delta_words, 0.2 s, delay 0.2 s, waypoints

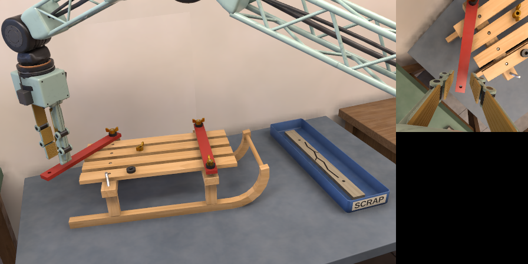R -426 559 970, 0 100 0, 83 0 -56, 48. Base. Camera 764, -3 47 88, 100 5 0

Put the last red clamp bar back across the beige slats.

R down 30 tipaway 0 B500500500
